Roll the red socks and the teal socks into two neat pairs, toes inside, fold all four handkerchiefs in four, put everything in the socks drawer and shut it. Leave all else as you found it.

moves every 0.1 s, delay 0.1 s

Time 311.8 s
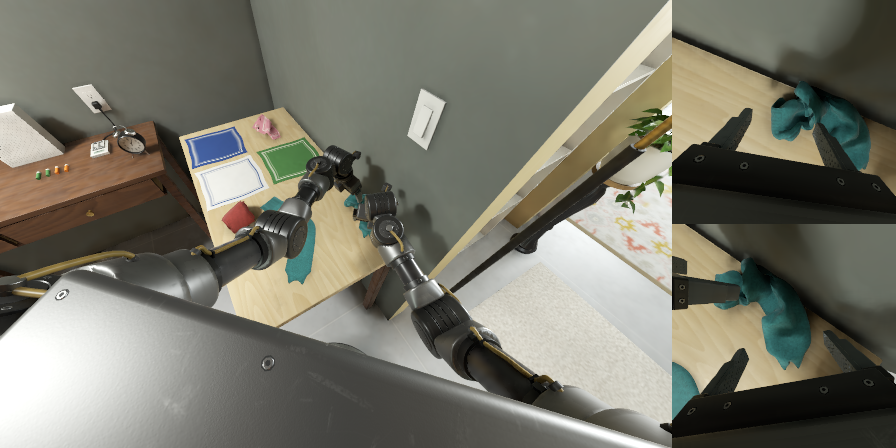C555 R531668368504591542598504481105e555628273 L515668401526594522564500423080e467610320 E515555

R500523502e500501499 L500522504
R500518501e502501499 L500518503
R501513501 L500513501
R500507500 L499508499
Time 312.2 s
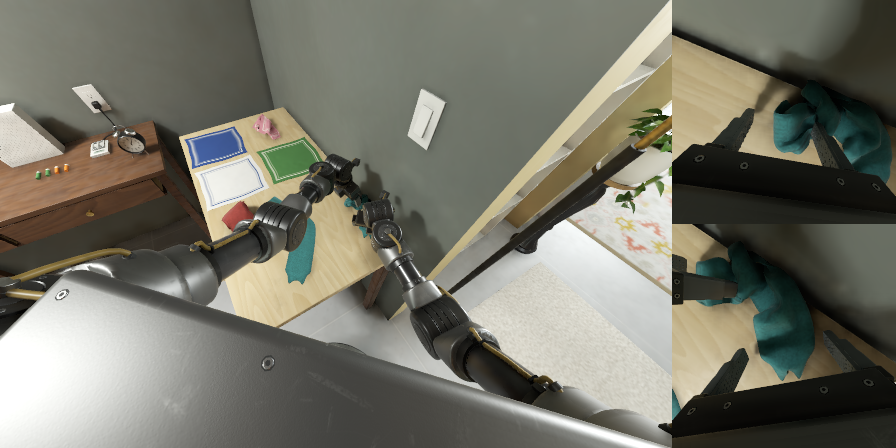C555 R531676369504591542598504481105e554628273 L515676403526594522564500423080e467607323 E515555

hold
hold
hold
R500502500500501501485 L500500500500500500488
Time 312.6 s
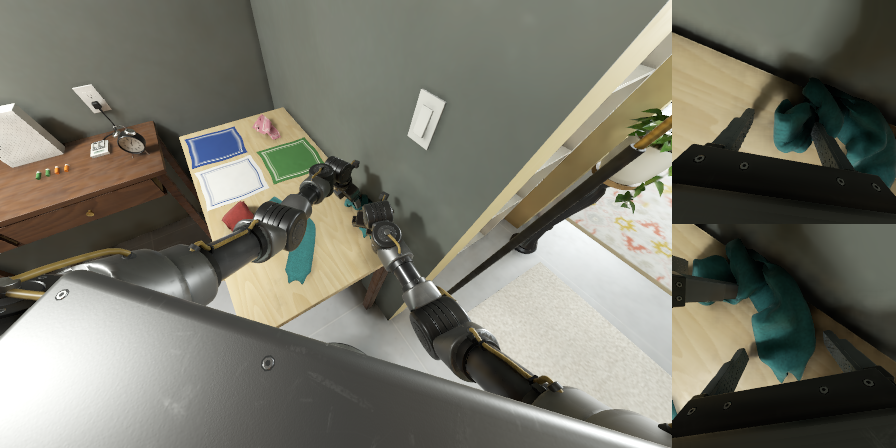C555 R531676369505591542598504481105e555628273 L515677403526594522564500423080e467608323 E515555

L500500500
hold
hold
hold
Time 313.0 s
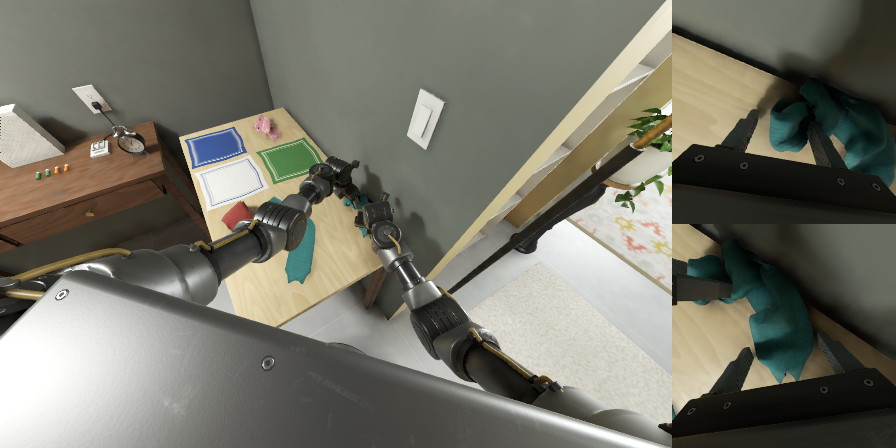C555 R532677369505591542598504480091e555628273 L515677403526594522564500423068e467608323 E515555

hold
R498501500500499501483 L500500501500500500487
hold
R498501500500500501500
hold
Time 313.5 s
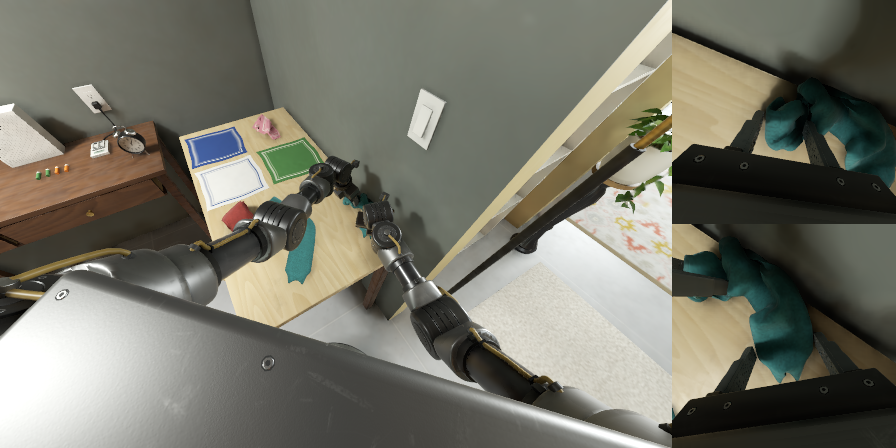C555 R531677369505591542598504480074e555628273 L515676403526594522564500423055e467607323 E515555

R498501500500500501497
hold
R498501500500500501490 L500501500500500500487
R498501500500500501490
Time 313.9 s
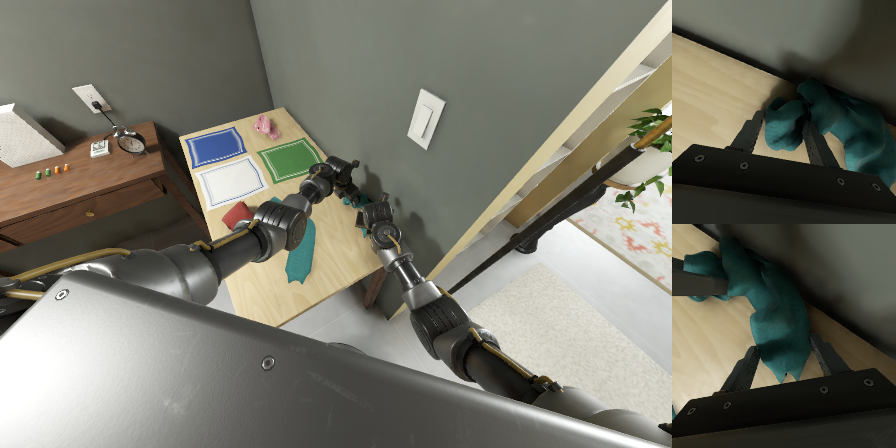C555 R531677369505591542598504480065e555628273 L515676403526594522564500423048e467607323 E515555

R498501501500500501493
R499501501
hold
R499501501500500500490 L500500500500500500490
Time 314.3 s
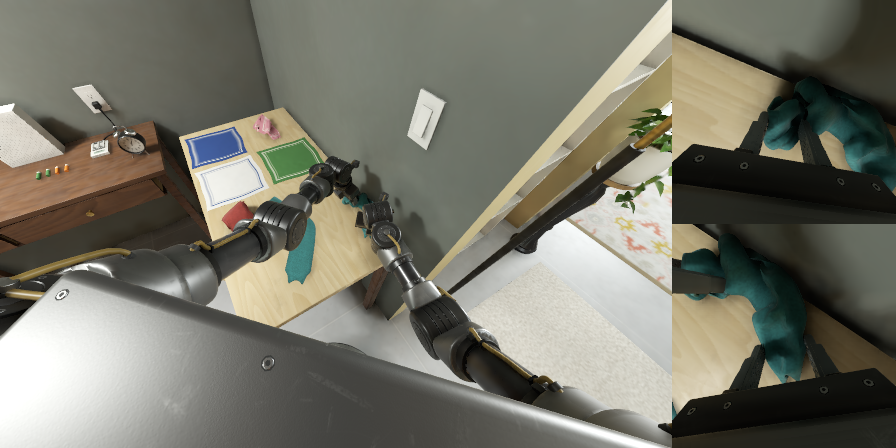C555 R531677369505591542598504480055e554628273 L515677403526594522564500423042e467607324 E515555

R499501501501500500490 L500500500500500500490
R499500501501500501492 L500501500500500500497
hold
hold
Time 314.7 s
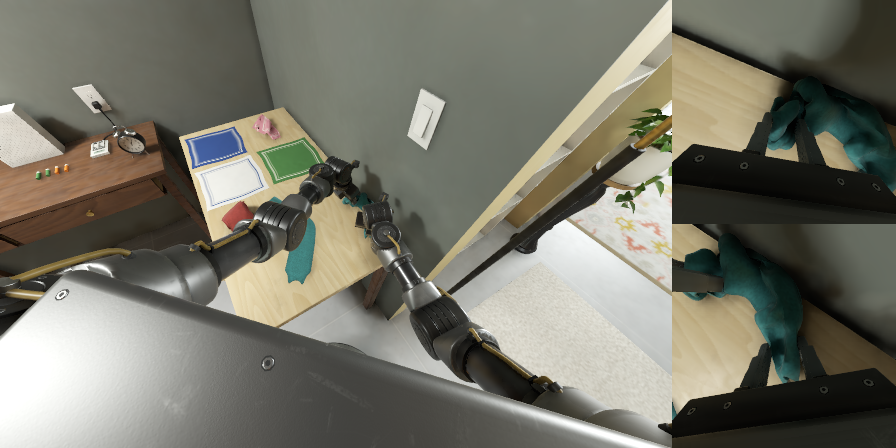C555 R531677369504591542598505480038e554628273 L515677403526594522564500423029e467607323 E515555

hold
R501500500500500500490 L500500501500500500490
R501500500500500500490
R500500500500500500493 L499500500500500500497
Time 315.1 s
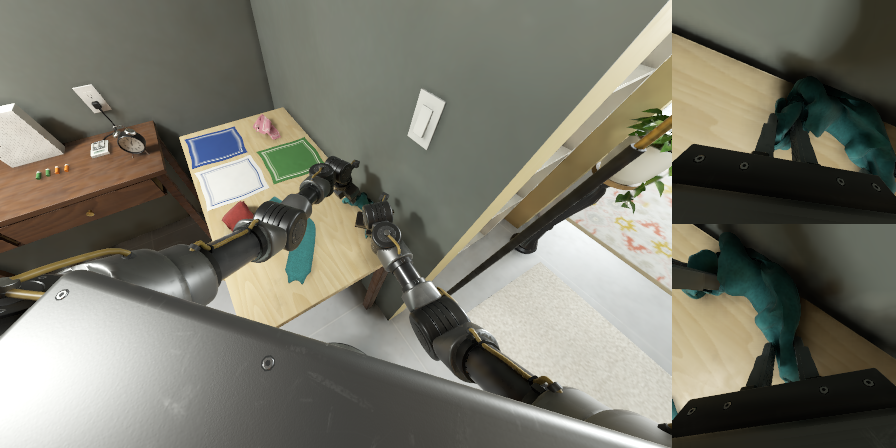C555 R531677369504591542598505480028e554628273 L515676403527594522564500423019e467607323 E515555

R500500500
hold
hold
R500500500500500500490 L500501500500500501492
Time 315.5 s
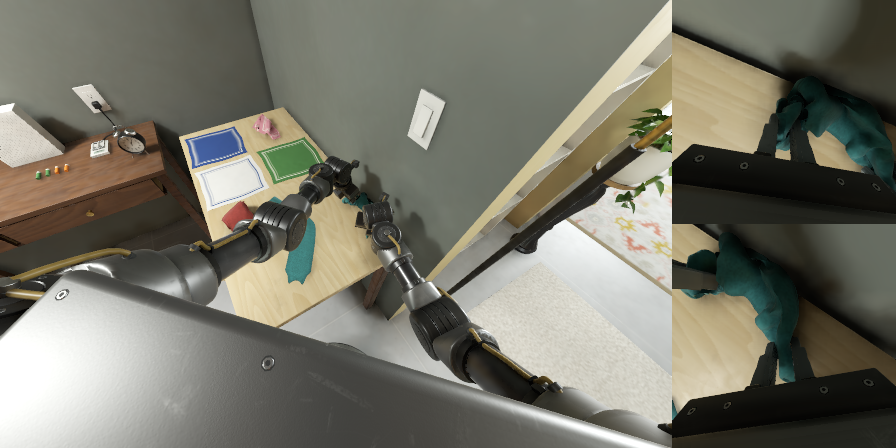C555 R531677369504591542598505480021e554628273 L515676403527594522564500423016e467608323 E515555

R500500500500500500490 L500500500500500501492
R500500500500500500495 L501500500500500500495
R500500500500500500495
R500500500500500500495
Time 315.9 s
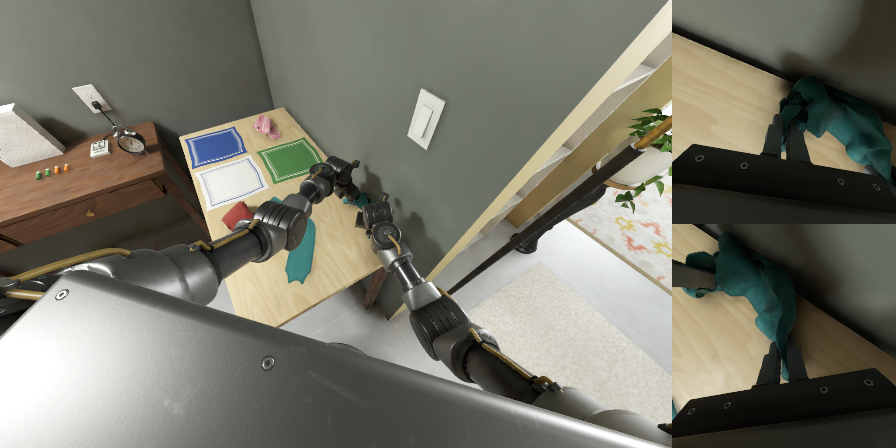C555 R531677369504591542598505480011e554628273 L515677403526594522564500423008e467607323 E515555

hold
hold
hold
hold
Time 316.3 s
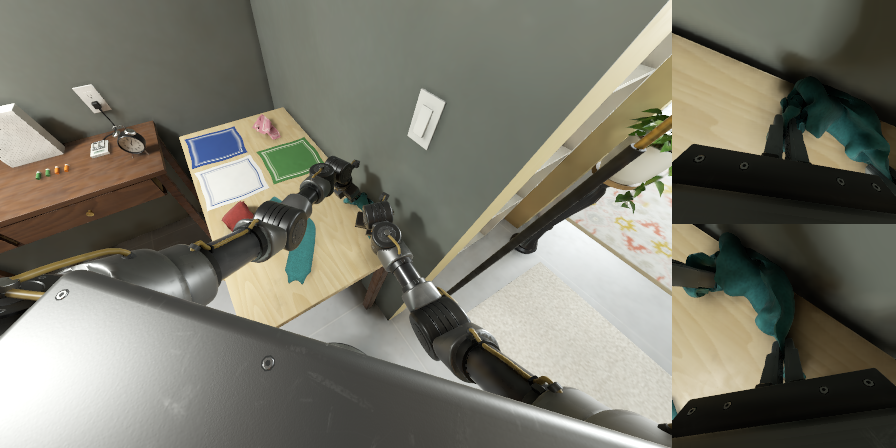C555 R531677369504591542598505480005e554628273 L515677403526594522564500423005e467607323 E515555

hold
hold
R500500500500500500490
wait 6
R504498499501495496500 L501497500
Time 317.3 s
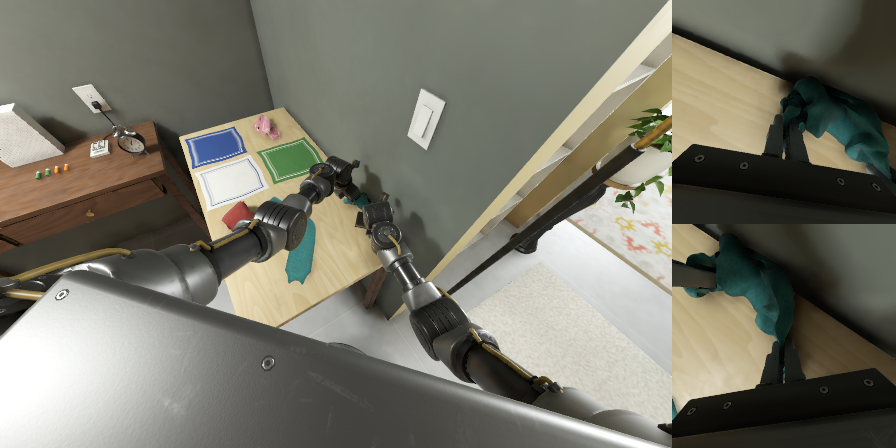C555 R531677369504590542598505480004e554628273 L515677403526594522564500423005e467607323 E515555

R507496498501489492500 L502494500
R509494497502487490500 L503491499
R509494497502487489500 L503491499
R509494496502487489500 L503491499
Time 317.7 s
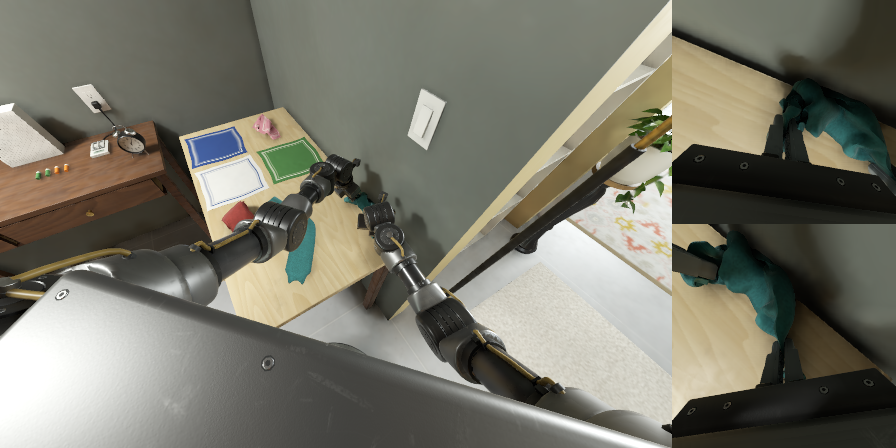C555 R534675368508589545600494494004e561629272 L516674402526594522564500423005e468608323 E515555

R509494497502487490500 L503492499
R509494497502487490500 L503492499
R509494497502487490500 L503492499
R508494497502487490500 L503491499
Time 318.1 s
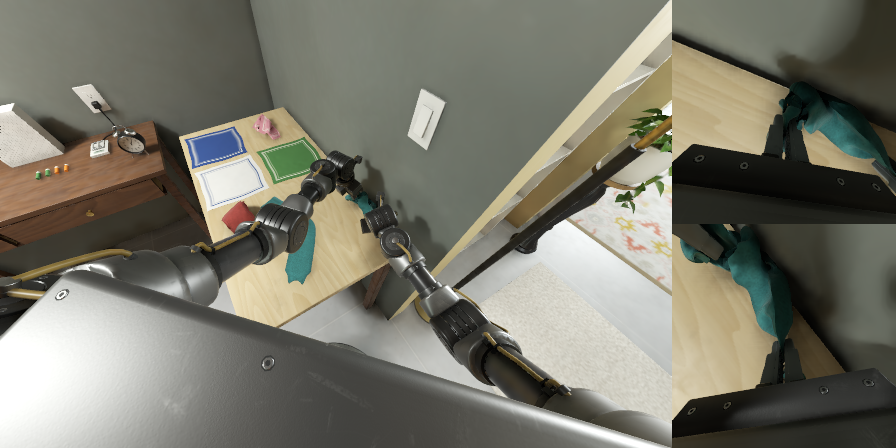C555 R538672366512586550597479512004e569630271 L517670402526594522564500423005e468608322 E515555

R507494497502488491500 L502492499
R505496498502492494500 L501495499
hold
R500500500
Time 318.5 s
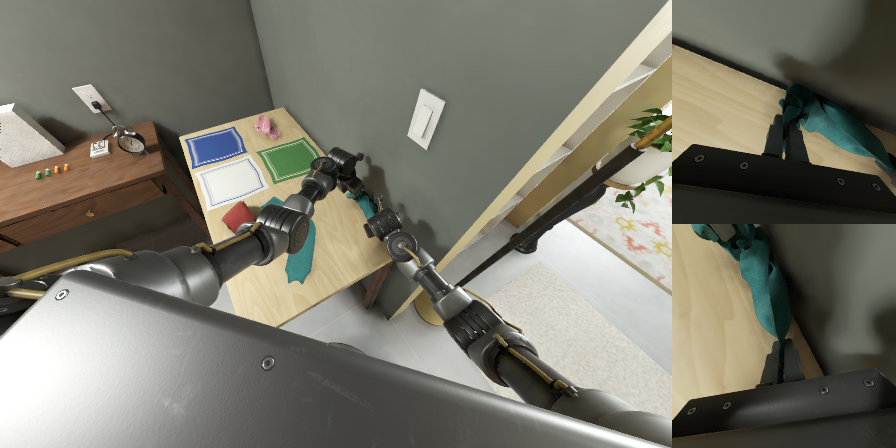C555 R540670366514583554591468525004e574630271 L518668402526594522564500423005e469609322 E515555

hold
hold
R504500494
R507500489
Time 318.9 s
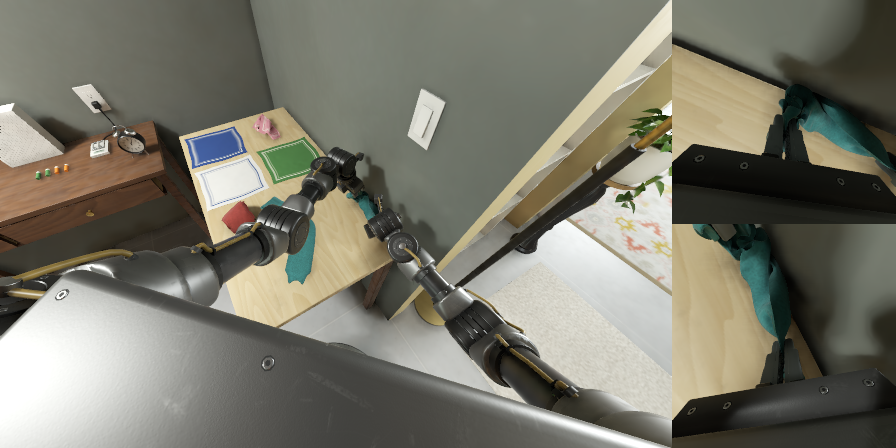C555 R541670365514583554591468525004e575630270 L518668402526594522564500423005e469609322 E515555

R506500490
hold
hold
hold
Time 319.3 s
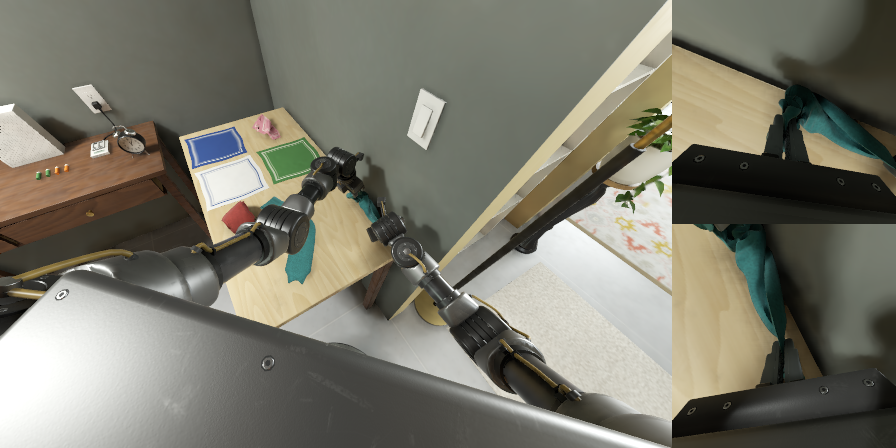C555 R542670362514583554592468525004e577631268 L518668402526594522564500423005e469609322 E515555

hold
hold
R504499494
R507499489
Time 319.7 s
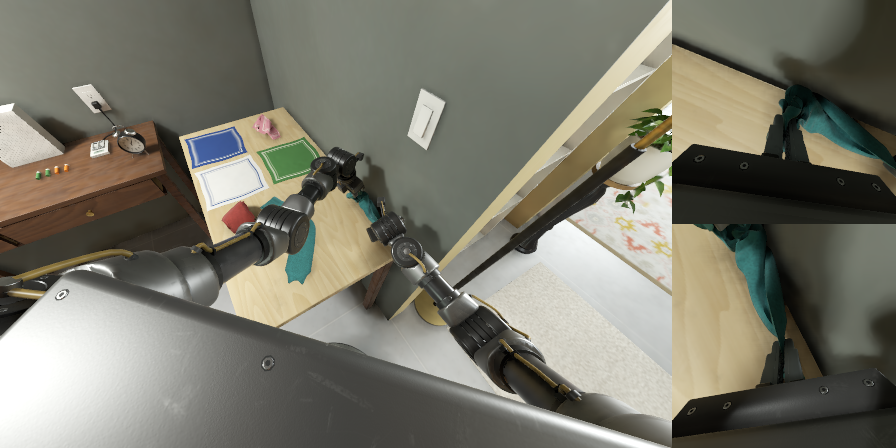C555 R542670362514583554592468525004e577631267 L518668402526594522564500423005e469609322 E515555

R506500490
hold
hold
hold
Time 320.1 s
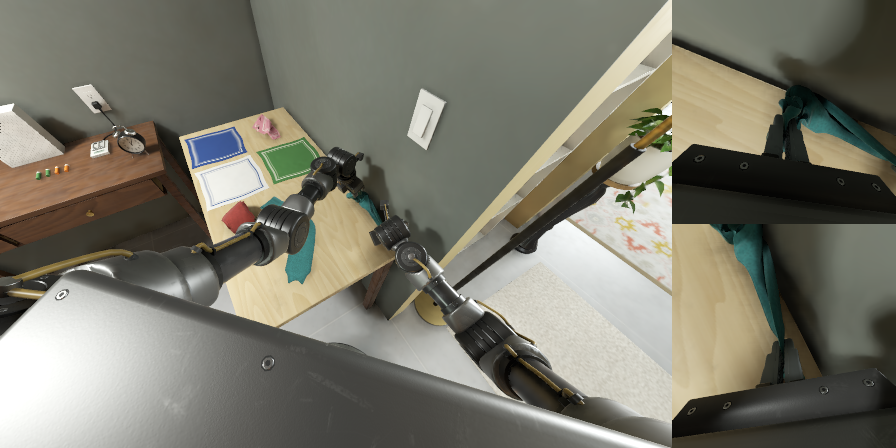C555 R544670359514583554592468525004e579632265 L518668402526594522564500423005e469609322 E515555

R504499494
R508499488
R507500490
hold
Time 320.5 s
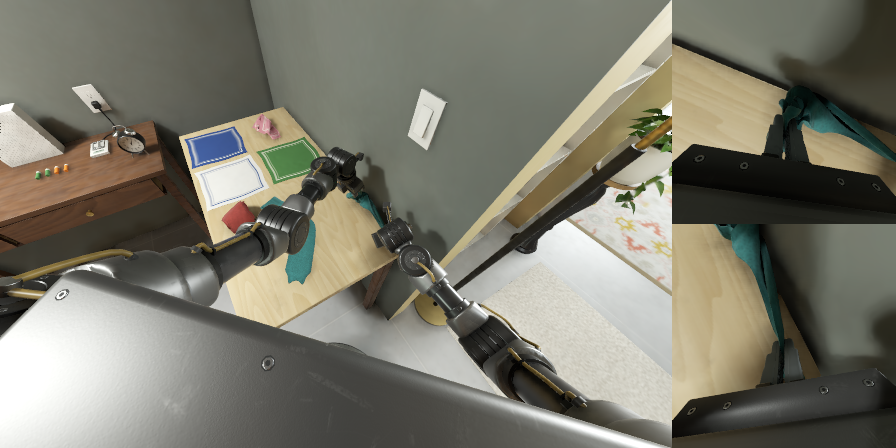C555 R546670356514583554592468525004e581633262 L518668402526594522564500423005e469609322 E515555

hold
hold
R503499492
R507499487
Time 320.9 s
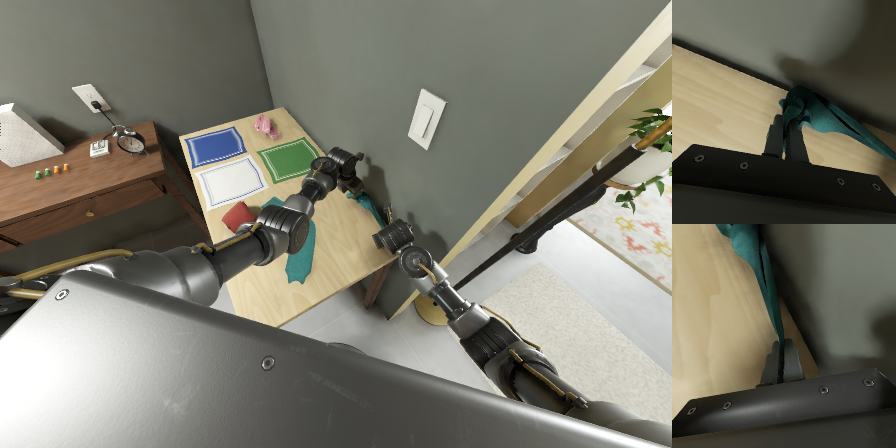C555 R547670355514583554592468525004e582633261 L518668402526594522564500423005e469609321 E515555

R507499489
hold
hold
R500500496
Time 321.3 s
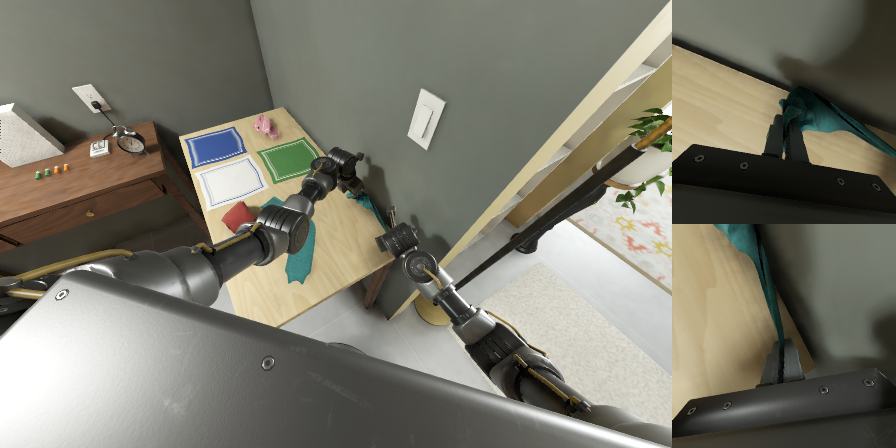C555 R548670353514583555592468525004e584634259 L518668402526594522564500423005e469608321 E515555

hold
R503500493
R507499488
R507499486
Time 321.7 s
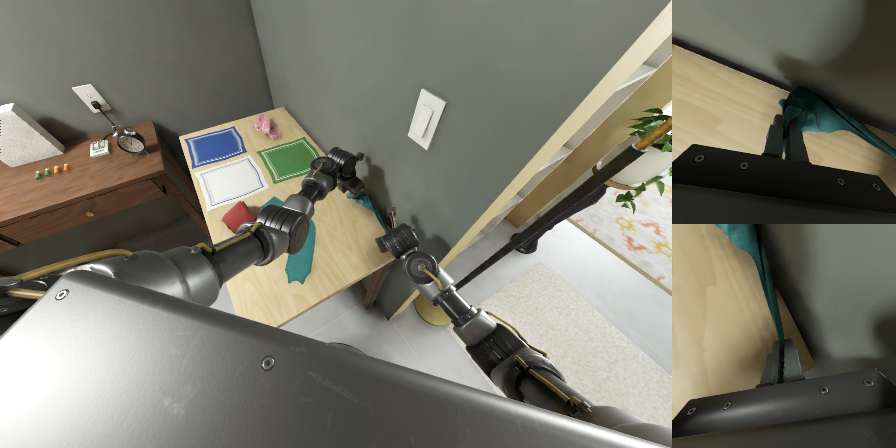C555 R548670352514583555592468525004e584634259 L518668402526594522564500423005e469608321 E515555

R505499490
hold
hold
hold
R505500487
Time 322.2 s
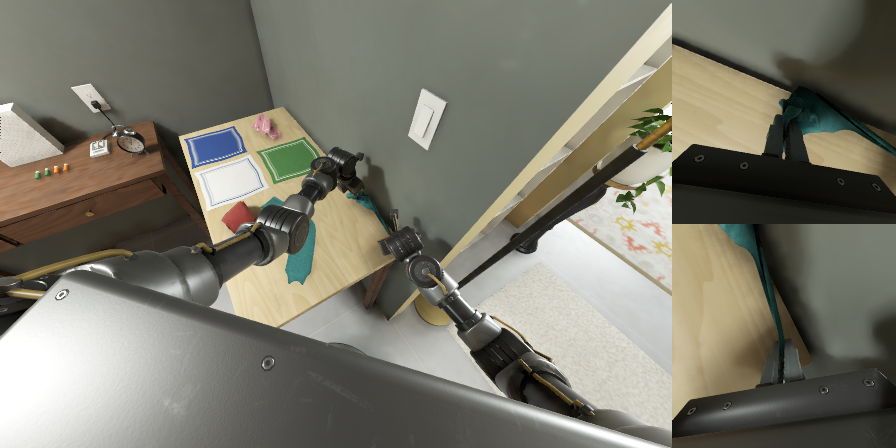C555 R550670351513582555591468525004e586634257 L518668402526594522564500423005e469608321 E515555

R509499482
R508500484
hold
hold
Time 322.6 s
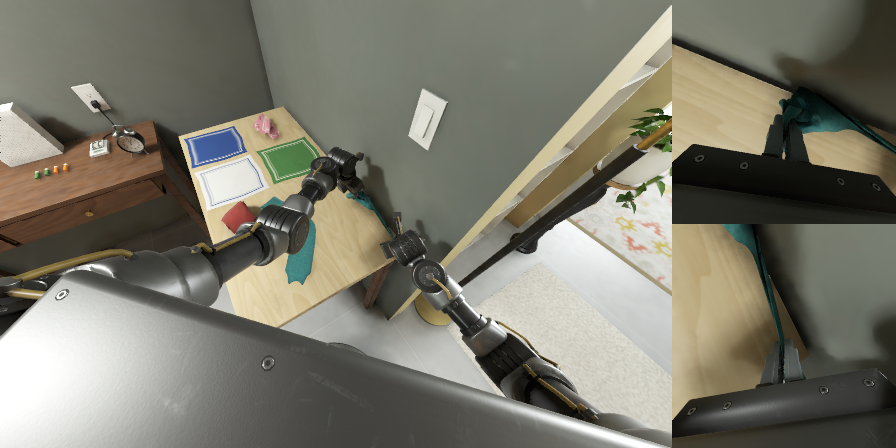C556 R551670348513582556592469525004e589635254 L518668401526594522564500423005e469608321 E515555

R503499490
hold
hold
R507499484
R510499479
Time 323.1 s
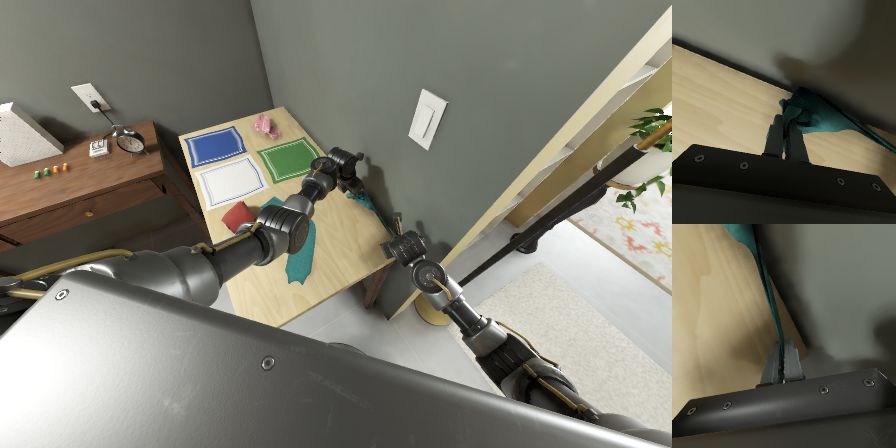C556 R551670348513582556591468525004e589635254 L518668401526594522564500423005e469608321 E515555

R510499480
hold
hold
R504500487
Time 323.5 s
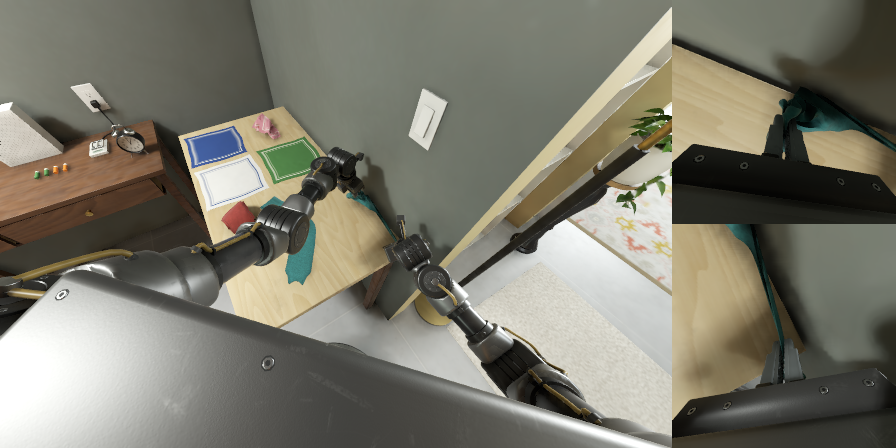C556 R553670345513582556591469525004e591635250 L518668401526594522564500423005e469608320 E515555

hold
R506500484
R508499480
R509499480
R508500482
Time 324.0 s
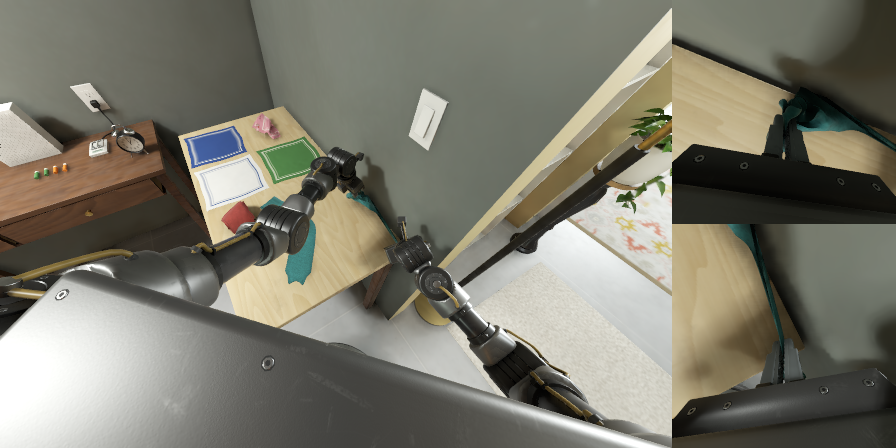C556 R554670344512582557592469525004e592635249 L518668401526594522564500423005e469608320 E515555

R506500484
hold
hold
R507500482
R509500480
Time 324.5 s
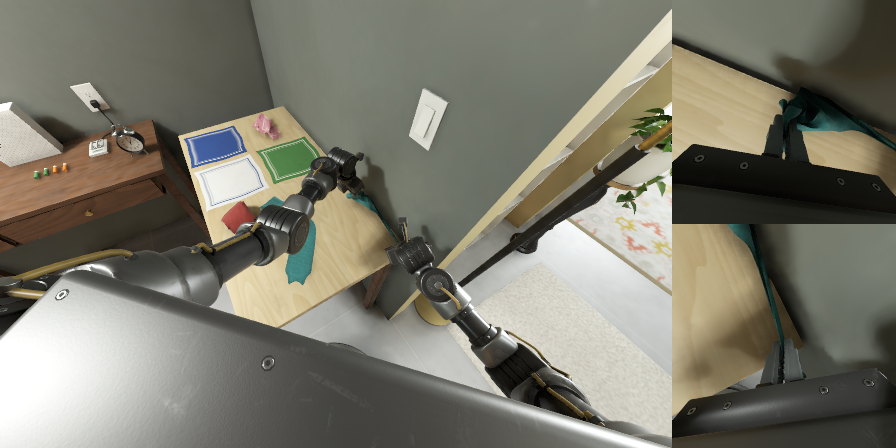C556 R554670343512581557591469525004e593635248 L518669401526594522564500423005e469608320 E515555

hold
R507499482
R506499482496502498500
hold
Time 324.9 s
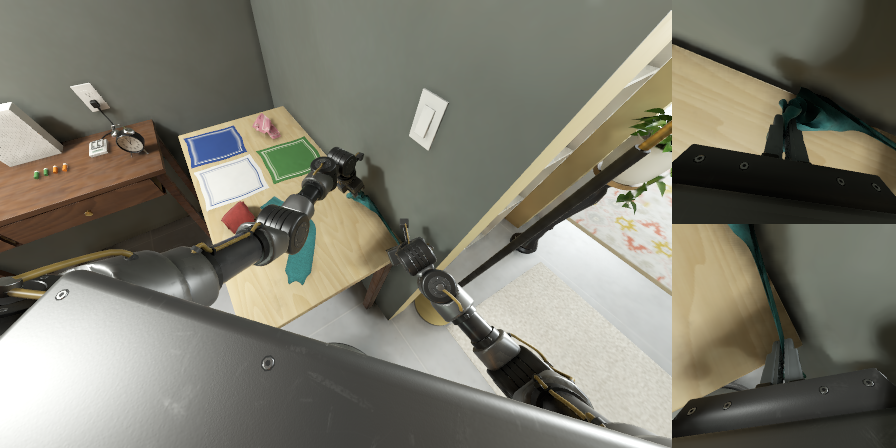C556 R555670342512581557591469526004e594635247 L518669401526594521564500423005e469608320 E515555

hold
R508500480
R509500478
hold
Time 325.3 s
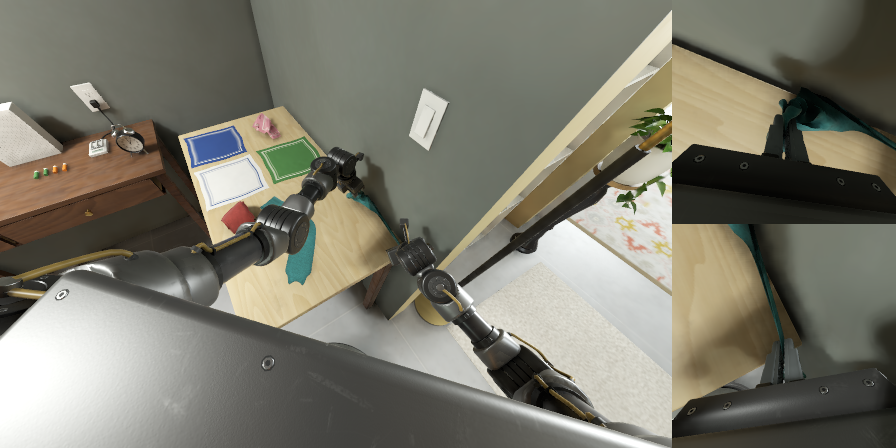C556 R555670342512581557591468526004e594635247 L518669401526594521564500423005e469608320 E515555

hold
hold
R496502494
R484503507
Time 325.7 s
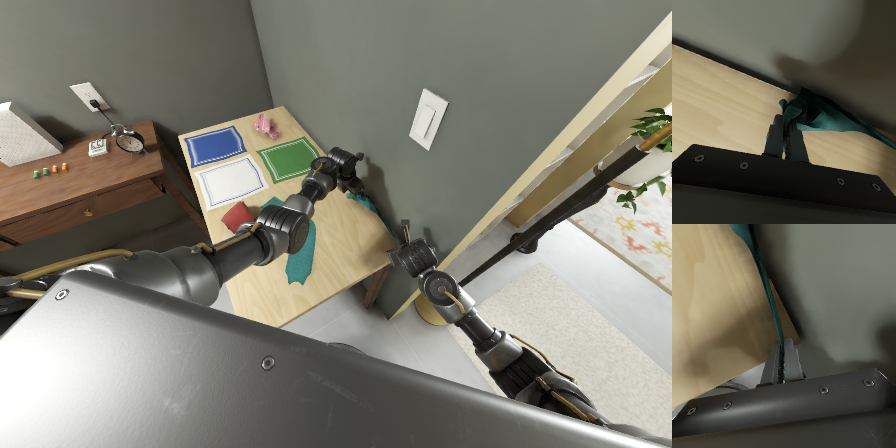C556 R555670342512581557591469526004e593635248 L518669401526594521564500423005e469608320 E515555

R476502515
R473502521
R471503526
R472503528 L499500500
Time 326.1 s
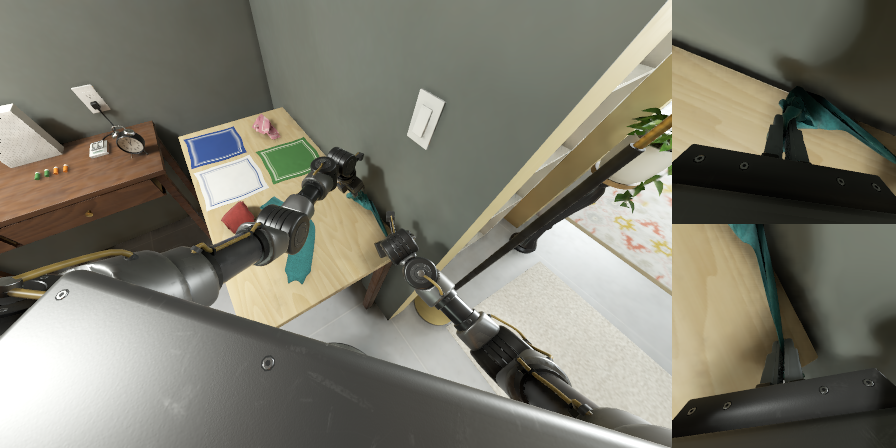C555 R545672353514583554591468525004e582633263 L518668402526594522564500423005e469609322 E515555

R480501519 L498500500
R491499508
hold
R501499500
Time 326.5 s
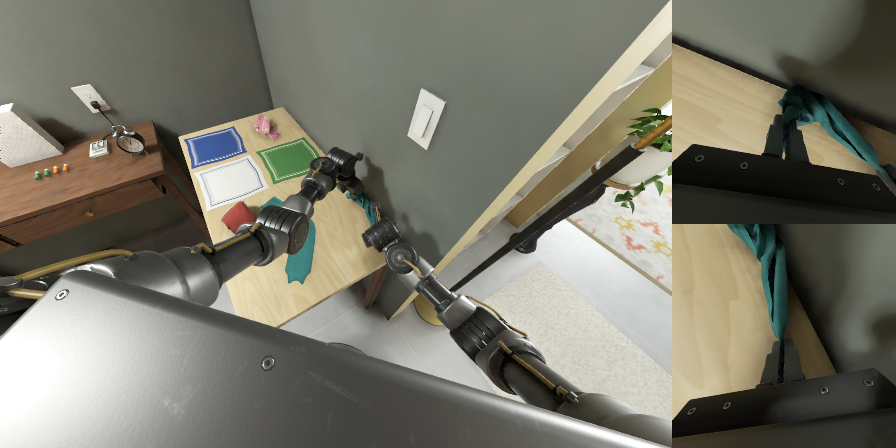C555 R538673359515583554591468525004e577631267 L517668402526594522564500423005e469609321 E515555

L502499500
hold
R500500500
R501500499 L501500499
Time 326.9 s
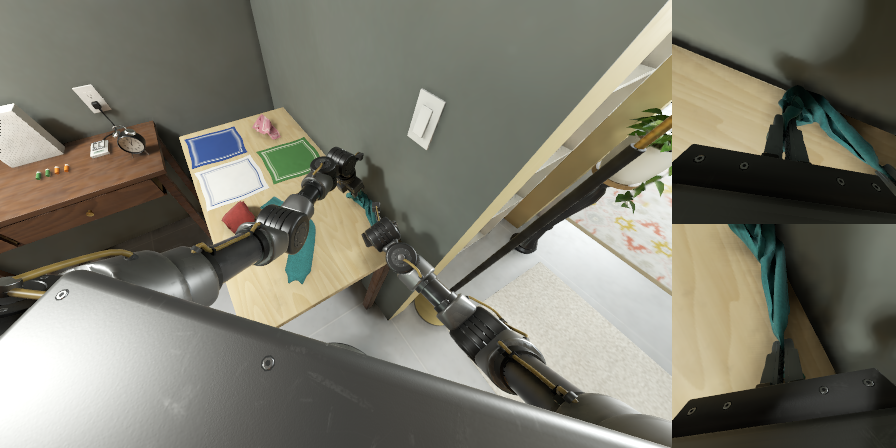C555 R538673359514583554591468525004e577631267 L518668402526594522564500423005e469609322 E515555

L497503500
L483513502
L473519503
L480513503
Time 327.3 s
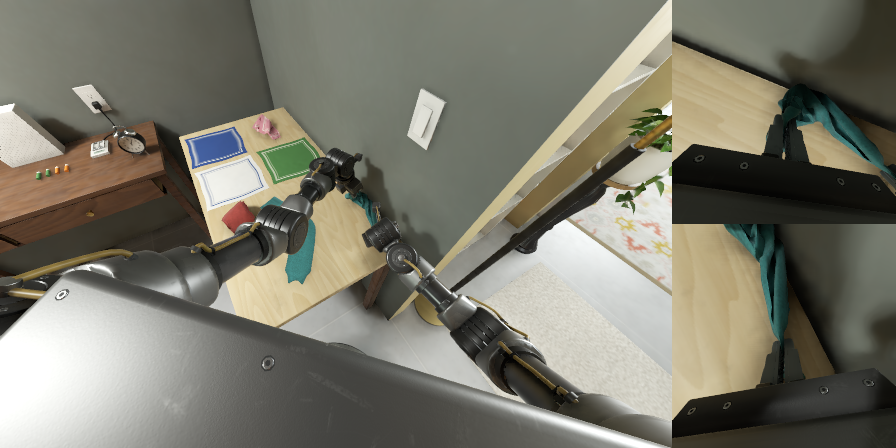C555 R538673359514583554591468525004e577631267 L513671403526594522564500423005e465610322 E515555

L494503501
hold
hold
L500500500
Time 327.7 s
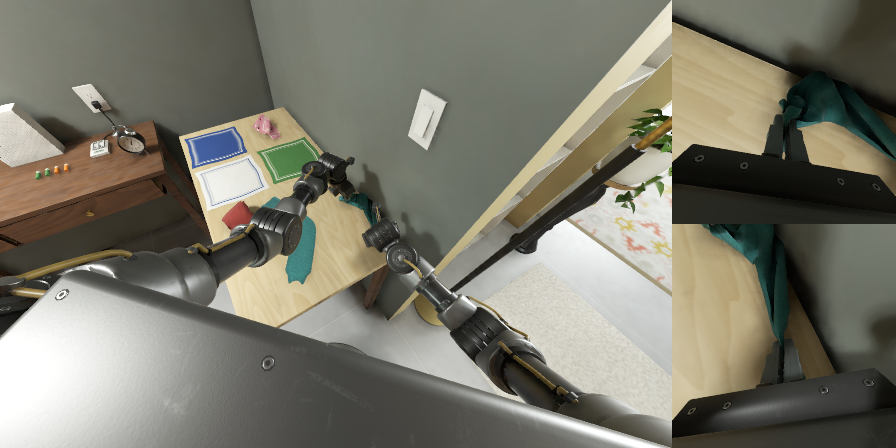C555 R538673359514583554591468525004e577631267 L510673403526594522564500423005e464611322 E515555

hold
hold
hold
L495499497
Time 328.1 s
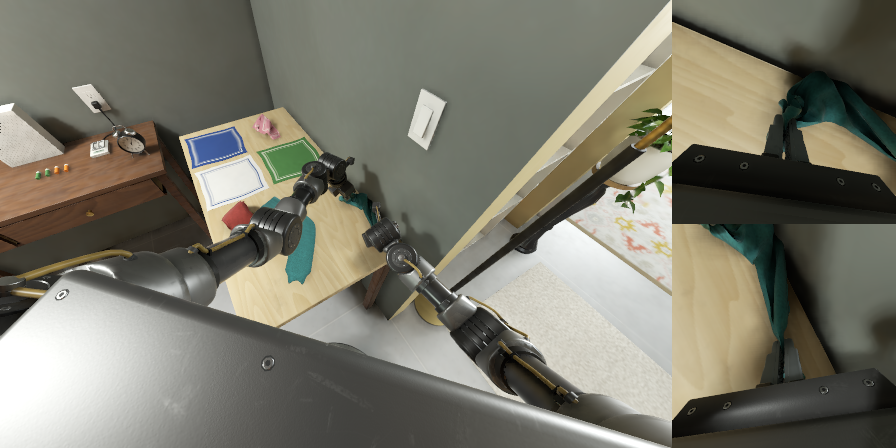C555 R539673359514583554591468525004e577631267 L510673403526594522564500423005e464611322 E515555

L490499495
L491501496
L496500498
hold
